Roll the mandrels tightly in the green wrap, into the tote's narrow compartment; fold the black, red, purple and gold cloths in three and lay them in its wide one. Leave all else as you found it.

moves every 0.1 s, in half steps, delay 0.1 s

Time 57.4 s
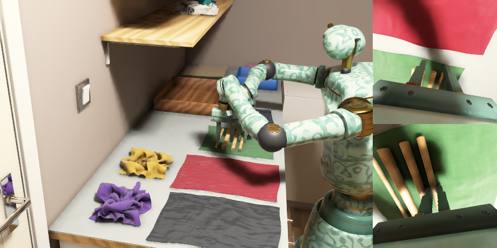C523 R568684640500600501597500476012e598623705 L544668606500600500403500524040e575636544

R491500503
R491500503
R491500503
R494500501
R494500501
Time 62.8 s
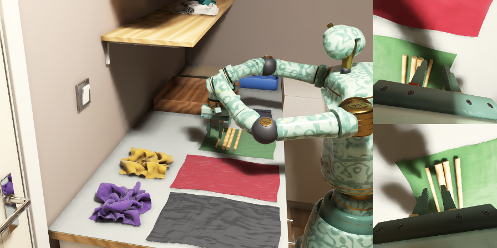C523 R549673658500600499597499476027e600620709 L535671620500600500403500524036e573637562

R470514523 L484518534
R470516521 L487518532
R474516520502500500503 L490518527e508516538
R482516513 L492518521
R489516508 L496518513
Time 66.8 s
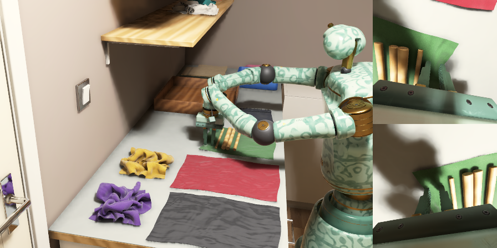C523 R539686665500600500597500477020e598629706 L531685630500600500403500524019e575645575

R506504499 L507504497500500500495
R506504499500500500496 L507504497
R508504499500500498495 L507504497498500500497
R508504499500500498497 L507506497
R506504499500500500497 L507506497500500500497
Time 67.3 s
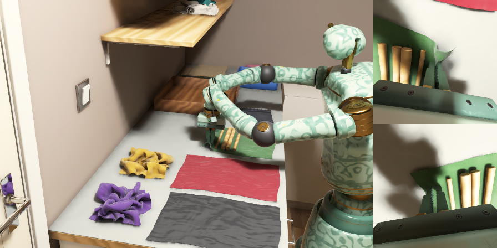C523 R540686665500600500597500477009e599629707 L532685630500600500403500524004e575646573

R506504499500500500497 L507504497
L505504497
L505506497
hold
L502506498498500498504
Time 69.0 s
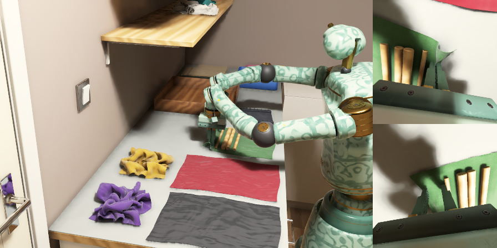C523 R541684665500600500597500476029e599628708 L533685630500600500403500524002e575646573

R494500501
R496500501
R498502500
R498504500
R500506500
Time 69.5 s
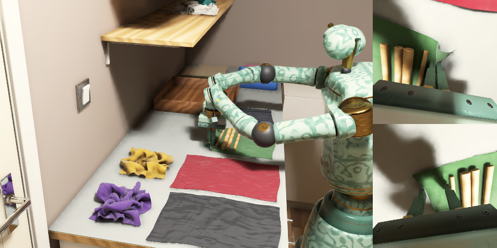C523 R540684665500600500597500476042e598628706 L533685630500600500403500524002e575646573

R500506498
hold
hold
R502500500
hold
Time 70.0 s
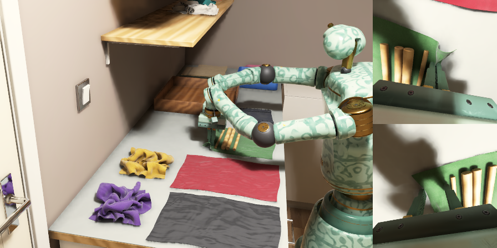C523 R539686665500600500597500476042e598629706 L533685630500600500403500524002e575646573

hold
R500502500
R500506500
R500508500
hold
hold
R500506500
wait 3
R500506500500500500496
R502506500
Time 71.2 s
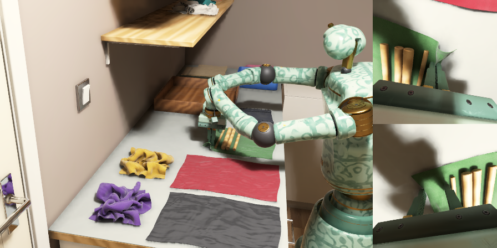C523 R540686665500600500597500476042e598629706 L533685630500600500403500524002e575646573

R504506499500500500495
R504506499
R504506499500500500495
R506506499
R506506499500500500496
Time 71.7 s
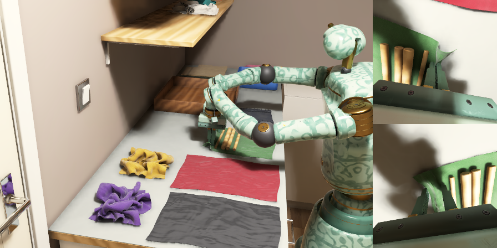C523 R540686665500600500597500476029e599629707 L533685630500600500403500524002e575646573

hold
R504506499500500500496
R506506499
R506506499500500500496
R506508499
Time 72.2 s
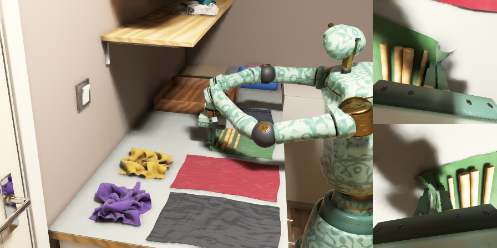C523 R541686665500600500597500476020e599629707 L533685630500600500403500524002e575646573

R506506499500500498496
hold
R504506499500500500497
R506506499
R508508499500500500497
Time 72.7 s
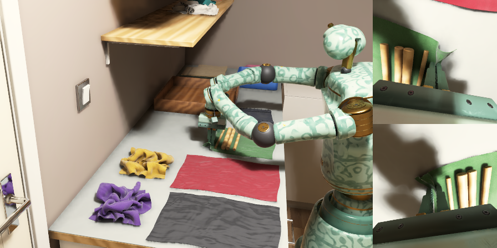C523 R542686664500600500597500476009e599629708 L533685630500600500403500524002e575646573

hold
R506506499500498498497
R509506497
hold
R506508499500500498504
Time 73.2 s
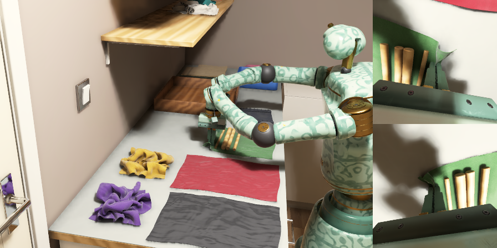C523 R543686664500600500597500476002e599629709 L533685630500600500403500524002e575646573

hold
hold
R504506499
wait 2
R504504499500500502500 L504502499500500502500
R506500499501500504500 L505500497501500504500
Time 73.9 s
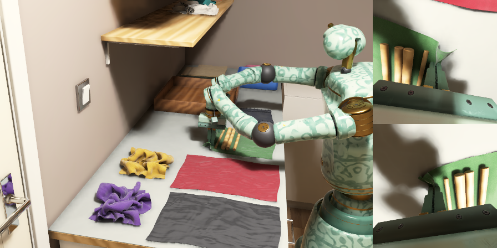C523 R543686664500600500597500476002e599629709 L533685630500600500403500524002e575646573

R508496499503500507500 L507496497503500509500
R506492499502500511500 L507492497502500511500
R506488499502500512500 L506488499502500512500
R506486499502500512500 L506488499502500512500
R507488497504500513500 L509488497502500512500
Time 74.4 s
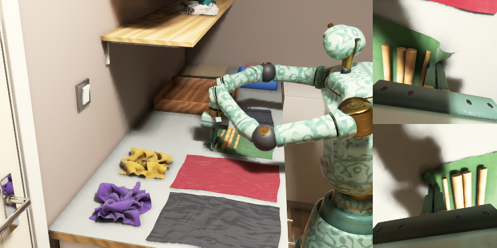C523 R544685664492600502597508476002e601628712 L534683630492600502403491523002e575648568

R507488497504500515500 L509488497504500513500
R508488499504500515500 L511488498504500515500
R510490500504500515500 L512490498504500515500
R512490498506500515500 L512490498503500517500
R513488496505500517500 L514490498503502517500
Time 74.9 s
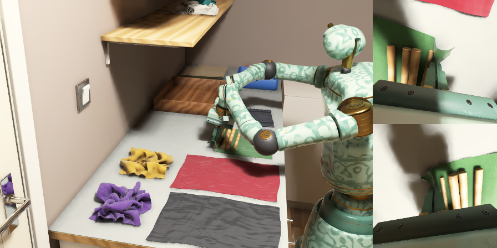C523 R546682663479598505595522477002e603626717 L536680629479598505405478523002e576650563

R515488496503500517500 L517490497503500517500
R517490497503500517500 L519492497503500517500
R515492496505500519500 L519492495505500517500
R515494494505500519500 L517494495505500517500
R515496496503500517500 L515496496503500517500
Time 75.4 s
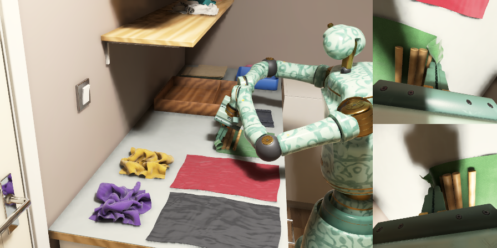C523 R550679663463593509590538478002e605624720 L540678628463593509410462521002e577652557

R515496496503500517500 L516498499503502517500
R515498496505500517500 L517498497503502517500
R515496496505500517500 L517496495503500517500
R515496496505500517500 L517498497503500517500
R515498496503500517500 L517498497503500517500e512522490
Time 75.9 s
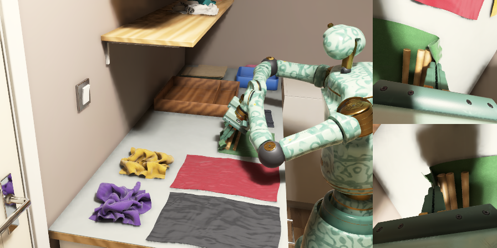C523 R554678662449585513583552480002e606624722 L544677627449585512417447520002e579655552

R515498496503500517500 L517498497503500517500e512522490
R515498496504500515500 L517498497504500515500
R513498496504500513500 L517498497504500513500
R513498496502500511500 L517498497504500511500
R515500496502500511500 L515500496502500511500
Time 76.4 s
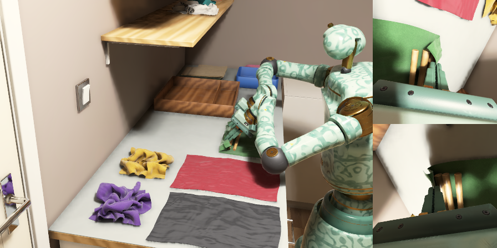C523 R557678661438577515575564482002e606624722 L549677626437576515426436518002e581660549

R515500496502500511500 L515500496502500511500
R515500496503500509500 L517500497503500509500
R517500495503500509500 L517500497501500508500
R517500495501500508500 L517502497501500508500
R515502496501500508500 L519502497501500506500
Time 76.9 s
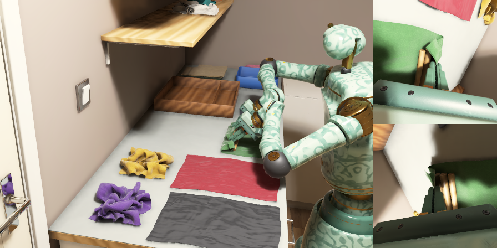C523 R561678660431571517569571483002e605625721 L552677625431570517432429516002e583662548

R515502496503500507500 L517502497503500507500
R515502496503500507500 L515500496501500506500
R512502498 L515500496501500506500
R511502498501500504500 L512500498
R509500497 L509502497
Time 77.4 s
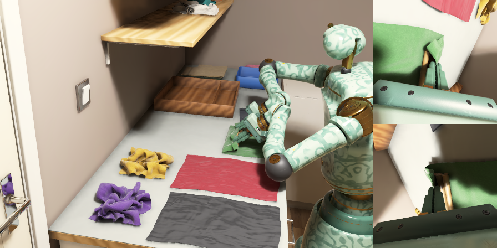C523 R564679659427566518564575484002e604625719 L556677624427566517436425516002e584665547

R509500497 L507502497500500502500
R506500501500500502500
R502500500
L502498500
hold
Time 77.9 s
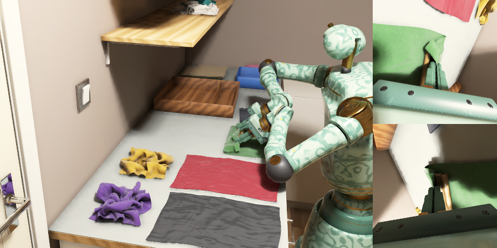C523 R566679659426565518563576485002e604626718 L558678624426565518437424515002e585666547

hold
hold
Le491484494
Le475454490
L500500498e465430488
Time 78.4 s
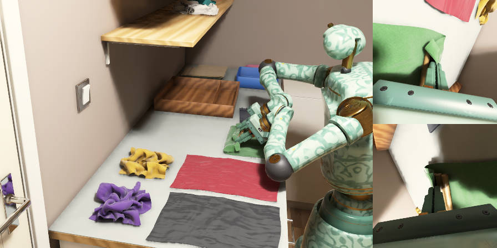C523 R566679659426565518563576484002e604626718 L558678624426564518437424515002e584665546

Le465418490
Le470416495
Le474414500
L502500498e477414504
L500500498500500498500e482414509
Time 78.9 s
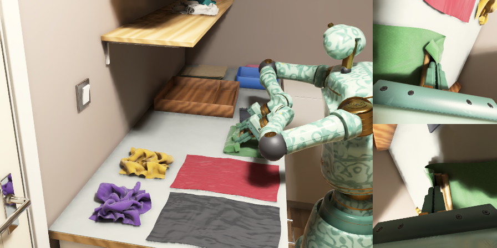C523 R566679659426565518563576484002e604626718 L558678624425564518438423515002e576644545

Le488412514
Le491410519
Le495424519
hold
L500498498
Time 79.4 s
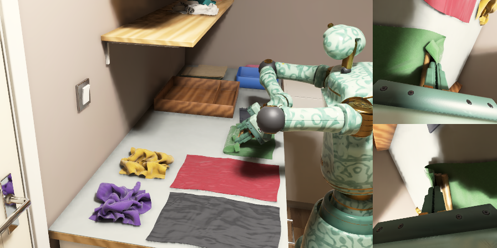C523 R566679659426565518563576484002e604626718 L558678624426564518438423515002e573622549

hold
hold
hold
R500496500500500500510 L500496502500500500510
R496494501500500500516 L496494501500500500516
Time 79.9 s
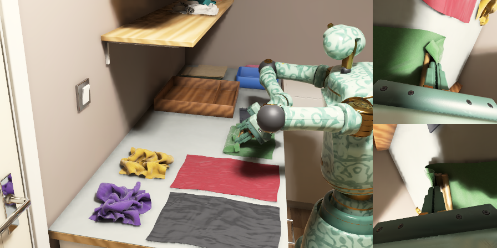C523 R566679659426565518563576484002e604626718 L558678624426565518437424515003e573621549

R496492501 L494492501
R496492501502500500508 L496492501500500502508
R496490501 L496492501
R494490501500500500509 L496492501500500500509
R496490501 L496490501
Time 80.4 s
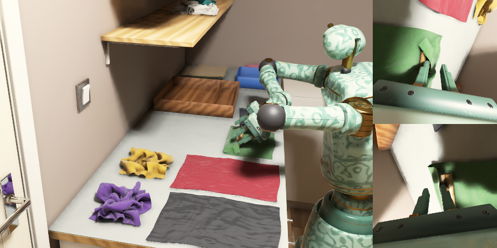C523 R564677659426565518563576485035e604625719 L556676624425564518438423515035e573620549

R498492502500500502509 L498492500500500500509
R498492500 L498494500
R500494500 L500494500
R504496499 L504494499
R511498498 L511496498
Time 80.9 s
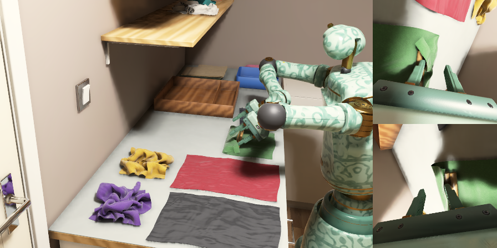C523 R564676659426564518562577485044e604624719 L556674624426564518438423515044e573619548

R517498495 L517498497
R523498494500500500503 L523498496500500500503
R523498494 L523496494
R523496496 L523496494
R521496495500500498500 L521496495
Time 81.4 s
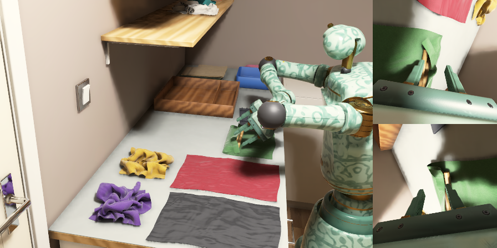C523 R568675658425564518562577485047e603623718 L560674623426564518438423515047e573618549

R521494495501500496500 L521496495500498498500
R521492495499500496500 L519494495499498496500
R519492495499500494503 L521490495497500493503
R517490495499500492500 L519490497497500491500
R517490495497500491500 L517490497499500492500
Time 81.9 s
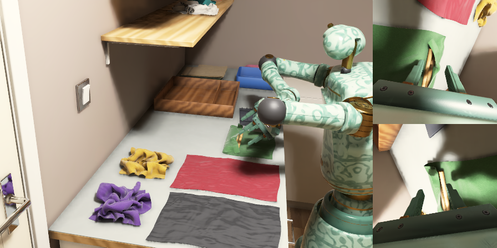C523 R574674657428567518565574485050e603619716 L566672622428567517435426516050e573615550

R515492496497500493500 L513492496499500494500
R509494497499500496500 L511494498499500496500
R504496499
L502498500500500498500
hold
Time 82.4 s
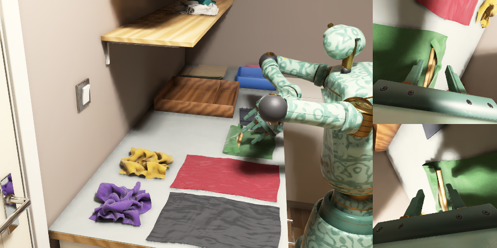C523 R576672656431571517569571484050e603617716 L568671621431570516432429517050e574613550

hold
R496496501497500491500 L496496501497500493500
R489494504497500483497 L489494502496500485497
R485494508496502477500 L484494501496500477500
R483494507494502475500 L480494501494500473500
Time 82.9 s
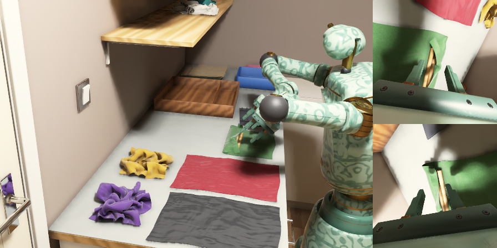C523 R575671657437576516574565483047e604617718 L567670622437576515426435518047e574612548

R483494507493500470500 L477494502493500470500
R483494507493500468497 L477494504493500470497
R483494507493500470500 L481494505494502473500
R483496505492500472500 L481496503494500473500
R485498506492500474500 L483498503494500475500
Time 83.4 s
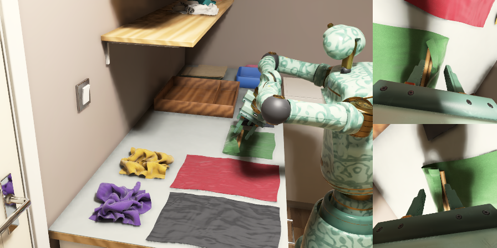C523 R570670658460591510589541478044e606618723 L561669622459591510412458522044e575612545

R487502504494500477500 L485502504494500477500
R487504504494500477500 L486504502496500477500
R488506502494500475497 L484504501496500475497
R487508504494500477500 L486506502494500477500
R489508504495500479500 L488510502493500479500
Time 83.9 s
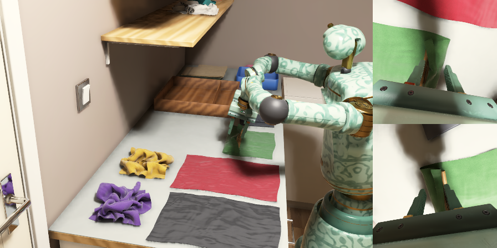C523 R566671659483598504596518477041e606620722 L556670623482598505405481524041e574613548

R491508503495500479500 L488510502495498481500
R492508501495500481500 L490508500495498481500
R493506503496500487500 L492506501496500485500
R495504503497500491500 L494504501497500491500
R500502500 L498502502499500496500
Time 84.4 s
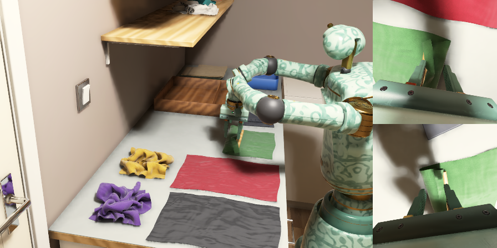C523 R563673660498600500597502476041e604622719 L554672624498600500403498524041e573615553

R502500498500500498500
hold
hold
R504504499 L506504499
R508510499 L510508500
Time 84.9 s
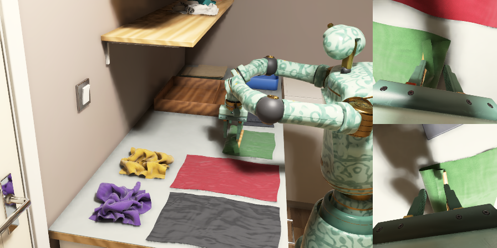C523 R563674660501600500597499476041e604622719 L553673624500600500403500524041e573615554

R510516500 L511514498
R511516498500498502500 L510514500
R511516498 L512514500502500500500
R511514498 L510512500
R506510499 L506510499
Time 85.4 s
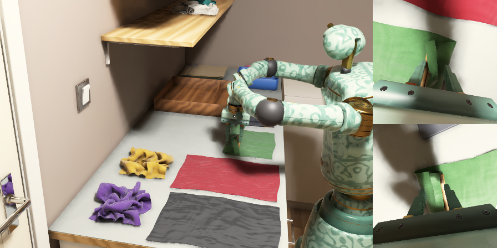C523 R565678660500600500597500477041e604624720 L556677624500600500403500524041e573617553

R504508501 L504508499
R502506500 L502508500
R502506500 L502506500
R502504498 L504504501
R504504499 L504502499
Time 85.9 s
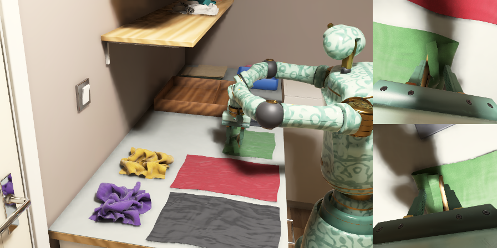C523 R566680660500600500597500477041e605626720 L556679624500600500403500524041e573619552

R506502499 L504500499
R506500499 L506500499
R508498499 L511500498
R512498498 L512500498
R512498498 L512498498
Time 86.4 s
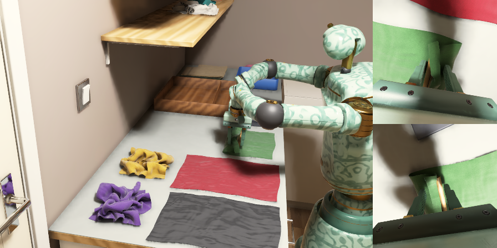C523 R568681659500600500597500477041e605626721 L558679623500600500403500524041e573619552

R512500498 L513498496
R513500496 L513500496
R513500496 L512500498
R511500498 L511500498
R511502498 L511502498
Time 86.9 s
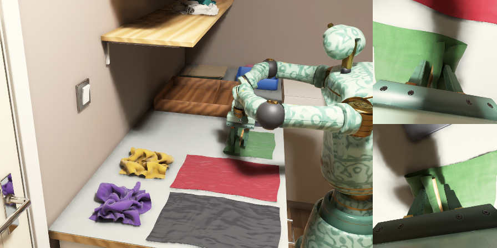C523 R571681659500600500597500477041e605626722 L561680623500600500403500524041e573619551

R511502498 L512502498
R512500498 L512502498
R512500498 L511500498
R511502498 L511500498
R511502498 L512500498
